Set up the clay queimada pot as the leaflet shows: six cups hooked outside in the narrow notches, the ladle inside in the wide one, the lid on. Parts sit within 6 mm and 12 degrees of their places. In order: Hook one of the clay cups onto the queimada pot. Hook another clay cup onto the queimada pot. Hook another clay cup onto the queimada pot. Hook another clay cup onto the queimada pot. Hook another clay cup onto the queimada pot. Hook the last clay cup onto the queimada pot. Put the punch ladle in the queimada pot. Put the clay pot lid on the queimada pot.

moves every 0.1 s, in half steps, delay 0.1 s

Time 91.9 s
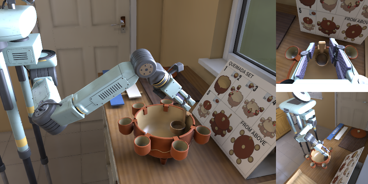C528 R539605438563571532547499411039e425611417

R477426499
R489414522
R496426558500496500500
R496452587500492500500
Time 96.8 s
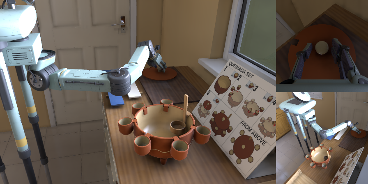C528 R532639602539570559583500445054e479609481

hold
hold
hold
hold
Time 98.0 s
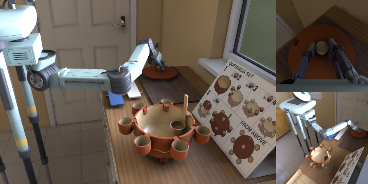C528 R531634602540571559583500444034e478604480

R470436439500520500500
R461446421502524499500
R457450412502528499500e471468432
R456452410500528500500
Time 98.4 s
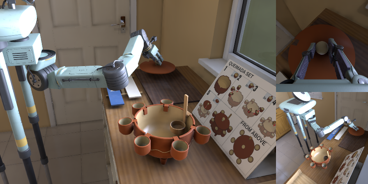C528 R524622587549570552573500432034e473596468

R457452412500528500500
R456452410500528500500
R461456410500528500500
R463458406500530500500
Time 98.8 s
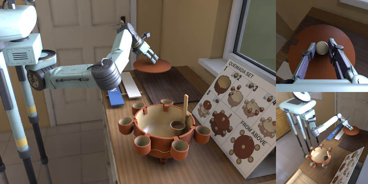C528 R515612568558570540557500418034e465588455

R468462401500530500500
R473464398499530498500
R479470397500530500500
R481474396502530499500
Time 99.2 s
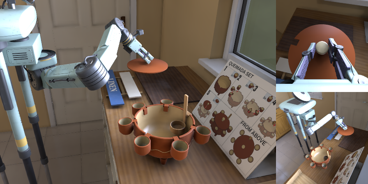C528 R508605547566570526537500407034e454583442

R486480393502530499500
R491482390499532498500
R497486392499530498500
R500490390500530500500
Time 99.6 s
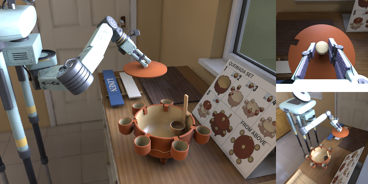C528 R506601524571570511515500401034e441583431

R504494388500530500500
R505496390500530500500
R505498390500530500500
R506496391500528500500
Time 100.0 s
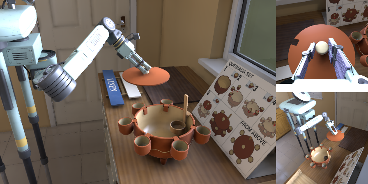C528 R506600500571570495493500400034e428585423

R507496390499528498500
R506496391499528498500
R504498392500530500500
R506496391500530500500e462512485
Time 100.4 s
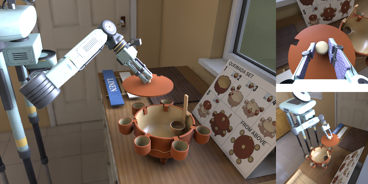C528 R508600476569570480473500404034e417588417

R506496391497528499500
R505496394497528499500
R503496395500528500500
R504496392500528500500
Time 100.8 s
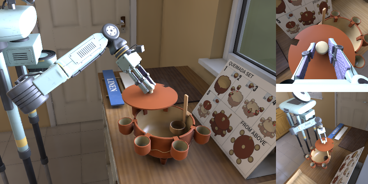C528 R509600452562570466452499412034e409590415

R504496392499528498500
R504498397499528498500
R511502421499522498500
R517508449497516499500
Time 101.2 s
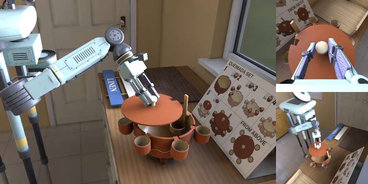C528 R511601430554570454435500424034e406591414

R524512486500510500500
R526512510
R519508514
R506500506497498499500
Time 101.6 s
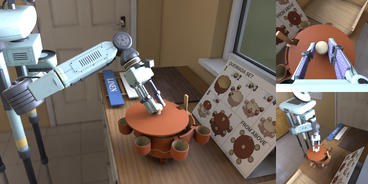C528 R516604426551570451431500428034e410591415

hold
hold
hold
hold
R499496503
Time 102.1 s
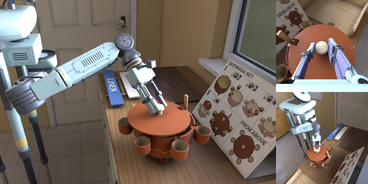C528 R516604427552570450431499427034e410591415

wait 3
R501496502
R505498504
R508498507
R508498507
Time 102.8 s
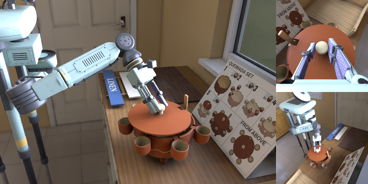C528 R518604428552570450431499427034e412590415

R506500506
R508500507
R508500507
R508500507
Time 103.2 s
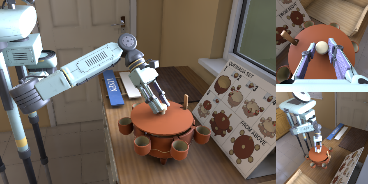C528 R520605429551570450431499427034e414590416

R506500506
R506502506
R506502506
R506504506
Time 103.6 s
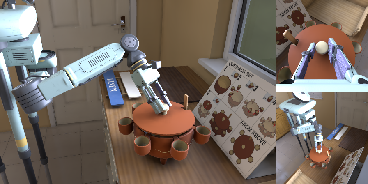C528 R521606430552570450431499427034e415591416

R504506503
R501508502
R498508501
R498504501
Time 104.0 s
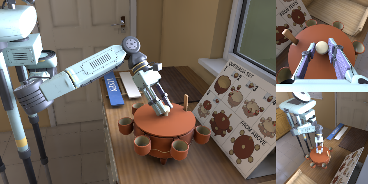C528 R522609430552570450431499427034e416592416

hold
hold
R498500501500500500520
hold
hold
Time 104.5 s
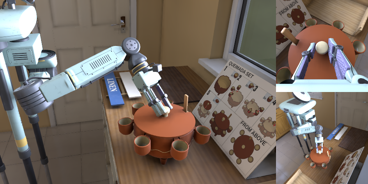C528 R522609430552570451431499427038e416592416

hold
hold
R500500500
hold
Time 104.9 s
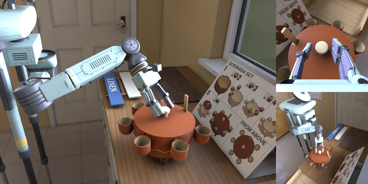C528 R522609430552570450431499427055e416592416

hold
R494480506
R485458513
R473446522500496500500
R462442526500490500500
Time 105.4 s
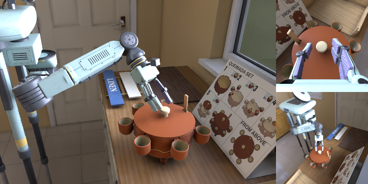C528 R518601433552570451432499426055e415588417

R444440531500480500500
R427440538501472502500
R420442540503468501500
R421444539503468501500
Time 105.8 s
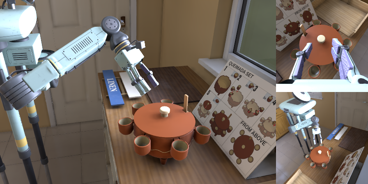C528 R504588441561570462448500415055e403587415

R441458530501474502500
R459472521501482502500
R480488509500490500500
R495496503500496500500
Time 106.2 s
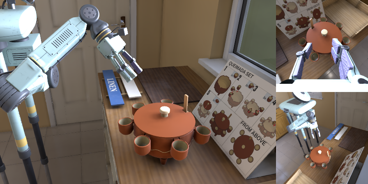C528 R494581446566570471460500408055e397588413

hold
hold
hold
hold
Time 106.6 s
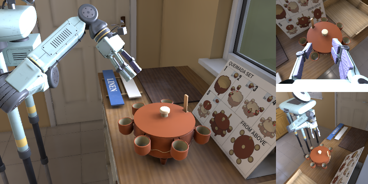C528 R494581446565570472461500408055e397588413

hold
hold
hold
hold
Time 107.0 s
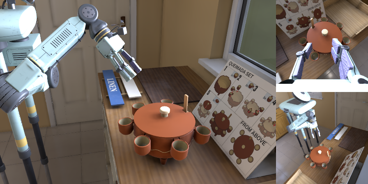C528 R494581446565570472460500408055e397588413

hold
hold
hold
hold
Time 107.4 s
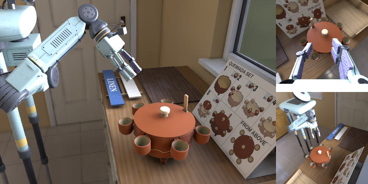C528 R494581446565570472460500408055e397588413

done
